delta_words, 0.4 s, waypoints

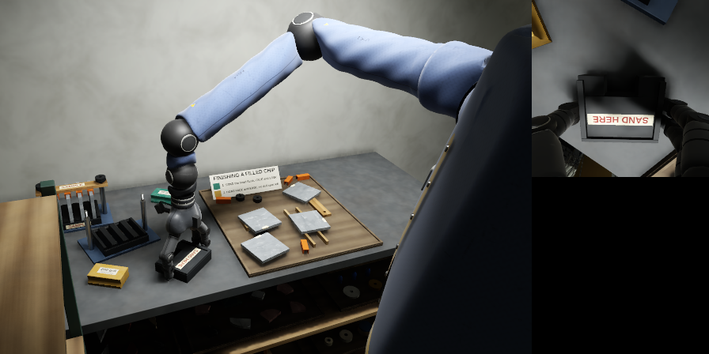R -180 782 988, 0 100 0, 47 0 88, 113, tips 0 -68 177, 15 67 178, -15 68 178. Camera 1654, 3 46 89, 100 -5 0

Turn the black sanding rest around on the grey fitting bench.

R left 12 near 5 cw 35 close 15t500534498i500471499m500470500
